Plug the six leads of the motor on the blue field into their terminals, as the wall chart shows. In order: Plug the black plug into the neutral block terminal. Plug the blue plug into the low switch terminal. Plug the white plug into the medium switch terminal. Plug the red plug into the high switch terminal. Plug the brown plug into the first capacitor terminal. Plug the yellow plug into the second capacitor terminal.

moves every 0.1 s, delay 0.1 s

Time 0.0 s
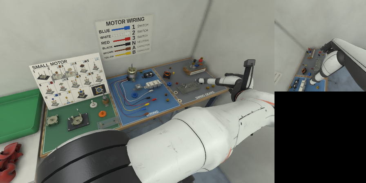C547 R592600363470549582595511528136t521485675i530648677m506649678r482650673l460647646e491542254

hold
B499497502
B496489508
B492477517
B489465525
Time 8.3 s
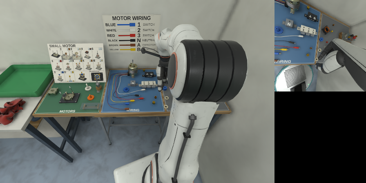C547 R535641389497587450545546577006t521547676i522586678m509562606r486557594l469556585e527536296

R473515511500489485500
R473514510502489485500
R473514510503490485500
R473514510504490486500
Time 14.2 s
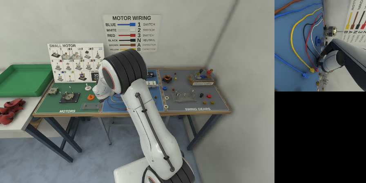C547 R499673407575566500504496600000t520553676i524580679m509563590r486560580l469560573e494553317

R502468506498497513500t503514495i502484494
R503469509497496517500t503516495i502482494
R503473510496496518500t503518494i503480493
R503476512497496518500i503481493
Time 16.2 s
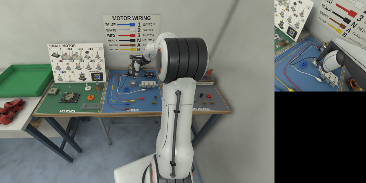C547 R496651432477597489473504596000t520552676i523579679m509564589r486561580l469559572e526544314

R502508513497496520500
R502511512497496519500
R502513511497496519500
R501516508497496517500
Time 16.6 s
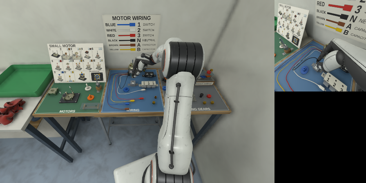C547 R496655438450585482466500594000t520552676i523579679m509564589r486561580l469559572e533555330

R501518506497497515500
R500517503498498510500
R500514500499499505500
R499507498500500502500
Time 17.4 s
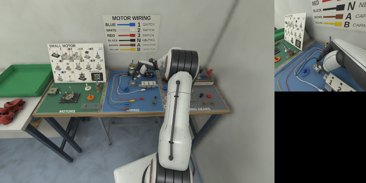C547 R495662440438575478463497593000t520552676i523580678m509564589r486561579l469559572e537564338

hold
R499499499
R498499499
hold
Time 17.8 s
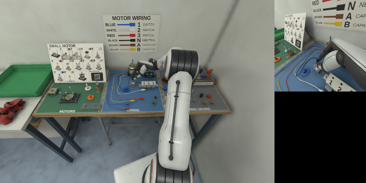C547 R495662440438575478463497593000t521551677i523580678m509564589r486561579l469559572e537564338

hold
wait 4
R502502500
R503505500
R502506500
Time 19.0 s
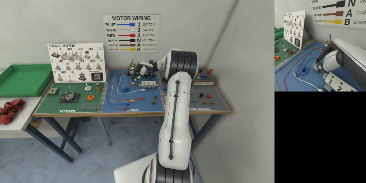C547 R495665440438575478463497593000t520552676i523580678m509564589r486561579l469559572e538566340

Ri501490497
Rt502512496i502488496
Rt501514496i502487496
Rt502516495i503485495
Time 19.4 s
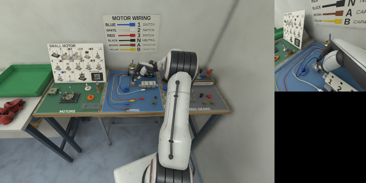C547 R495666441438575478463496593000t521552676i523580678m509564589r486561579l469559572e538566340

Rt502517495i503483494
R499501498t503522492i504477491r499500500l501500501
R499504498t504533486i506466484m500499501r499500501
R498507498t504535485i506464483
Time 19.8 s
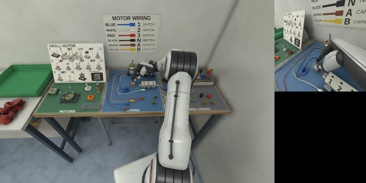C547 R495666441438575478463496593000t521553676i524579679m509564589r486561579l469559572e538566340

R497509498t505535485m500500499
R497511497t505535485m500501499r500500499
R496511497
R496512496
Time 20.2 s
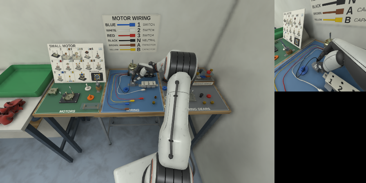C547 R495668441438575478463496593000t521554676i524579678m509564589r485561580l469559573e538567341

Ri506463482l500500499
hold
R497508497
R498503498
R498501498
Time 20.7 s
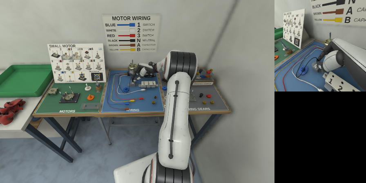C547 R495668441438575478463496593000t521554676i524579678m509564589r485561579l468559572e538567341

R499499498
R499499498
R499498498
Rt505531487i506466484
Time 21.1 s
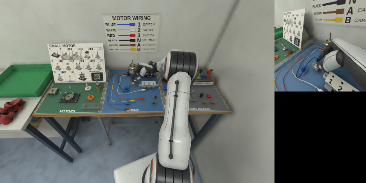C547 R495667440438575478463497593000t520554676i523579678m509564589r485561579l468559572e538567340

Rt505530488i506467485
Rt506531487i506466484
Rt506535485i507463482
Rt505527490i505471488
Rt501509497i501490497
Rt500499500i499501500
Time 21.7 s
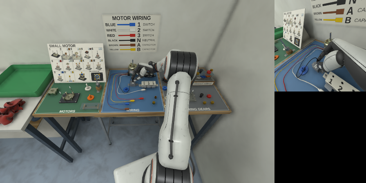C547 R495667440438575478463497593000t520554676i526580679m509564589r485561579l468559572e538567340

Rt499498500i497501499
Rt501498500i499501499
Rt501498500i499502500
Rt501497500i499503500
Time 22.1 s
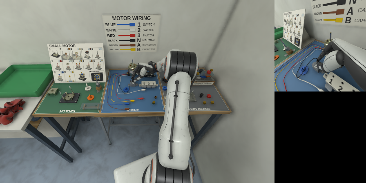C547 R495667440438575478463497593001t519551676i523582678m509564589r485561579l468559572e538567340

Rt500497500i499503500
Rt500499500m500498504r500498503l501498503
Rt501500501m500499505r500499505l501498505
Rm500498510r501496507l501497508
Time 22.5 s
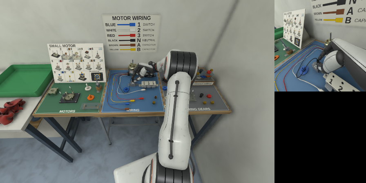C547 R495667440438575478463497593005t520548676i522585678m509564590r486560580l468559573e538567340

R501498500m500500507r500498508l501498506
R502497500t501500500r500500505l501500504
R505491500m499500503r500501505l501500502
R509483500501500498500m499500503r500500503l501500502
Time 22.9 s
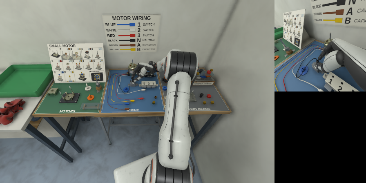C547 R495667440438575478463497593005t521548677i522586679m509562599r486557589l469556581e538567340

R511475498502501493500m500500503r500500503l500500502
R509471493503503488500m500500503r500499502l500500502
R504472487504503484500m500500503
R500475484504503482500l501499501
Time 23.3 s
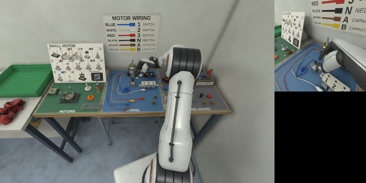C547 R500658440445581481465498593004t521548677i522586679m509562603r486558593l469556583e537559333

R496480481504503482500
R493485478504502482500m500500501
R491488476504502482500
R489490475504503482500
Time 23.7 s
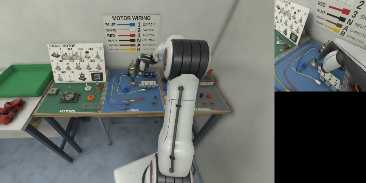C547 R500650432467594489469500595004t521548677i522586679m509562605r486557594l470555584e530546318

R488493475504503483500
R489495477503502484500
R490497480502501486500
R490498482502501487500
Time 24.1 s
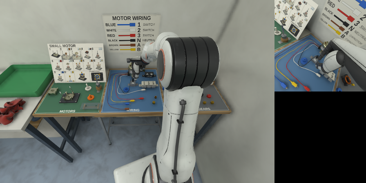C547 R497648423490599496474502597004t521548677i522586679m509562605r486557594l470555584e525539303

R491500484502502489500
R491500484503502490500
R492501484502501490500
R491501484502501490500
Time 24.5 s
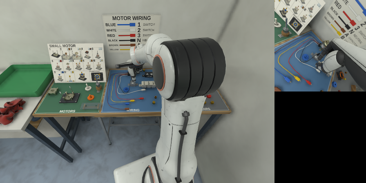C547 R494647416506600500477502597004t521548677i522586679m509562605r486557594l470555584e522536295

R491502484502502489500
R490503482502502488500
R488505480503502487500
R487507478503503486500
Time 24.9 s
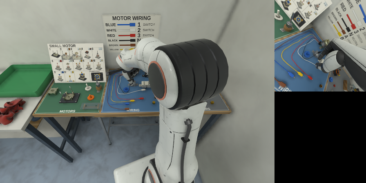C547 R490648409522597503480502598004t521548677i522586679m509562605r486557594l470555584e520535291

R486509476504503484500
R486511475504503483500
R485515475504503482500
R485519475504503482500
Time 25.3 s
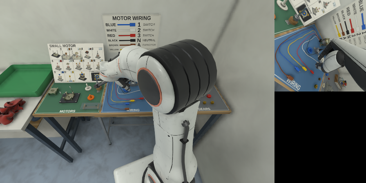C547 R486652400543590507484500599004t521548677i522586679m509562605r486557594l470555584e515536291

R487522478503504482500
R489525479503504482500
R492527483503503484500
R495529486502502487500
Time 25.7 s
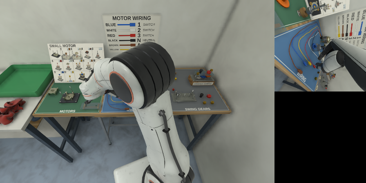C547 R481660390566575510489497599004t521548677i522586679m509562605r486557594l470555584e501541297

R499524492501502492500
R502517496
R502508499
hold
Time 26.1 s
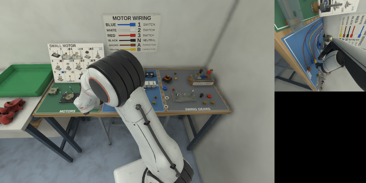C547 R480669386575565510491495599004t521548677i522586678m509562605r486557594l470555584e490548303

hold
hold
hold
R502500499
R503500500
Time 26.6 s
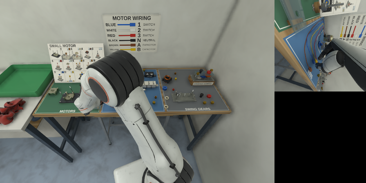C547 R480670386575565510491496600004t521548677i522586678m509562605r486557594l470555584e490548304

hold
R502499500
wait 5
R503503498500499500500
R505508498501499501500
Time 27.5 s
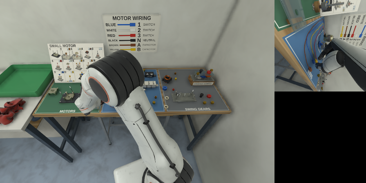C547 R480670387575565510491496600004t521548677i522586678m509562605r486557594l470555584e490548304

R505511498
R503511499
R501509500
R500506500
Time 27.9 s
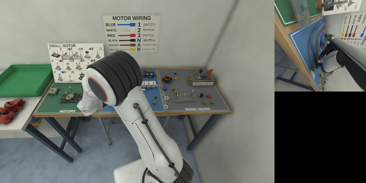C547 R482675386575566511490495599004t521548677i522586678m509562605r486557594l470555584e489549305

hold
R501500499
Rt501503500i500496500
Rt501505500i501494500
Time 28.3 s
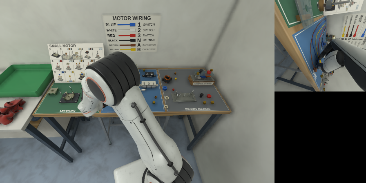C547 R481676386575566511490495599004t520548677i522586679m509562605r486557594l470555584e488550306

Rt501505500i501493500
Rt501505500i501493500
Rt502505499i501494498m500500499
Rt502512496i502488495m500500496r500501497l500501497
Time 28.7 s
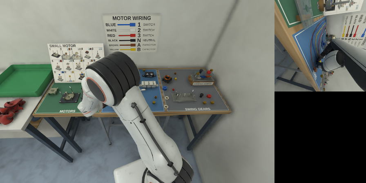C547 R481676386574566511490495599000t520551677i523580679m509562605r486557594l470555584e488550306

Rt503519493i503482492m500499495r500500496l501501496
Rt503514495i502487495m500500495r500500496
Rt502508497i501493497m500500495r500500496l501501496
Rm500500496r500500496
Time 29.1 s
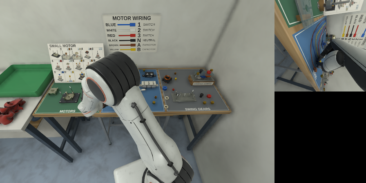C547 R481676386574566511490495599000t520552676i523579678m509562600r486557590l470556580e488550306

Ri501492498m500500496r500500496l500501497
Rm500500496r499501496l500501497
hold
Rm500500496r500501496l500501497
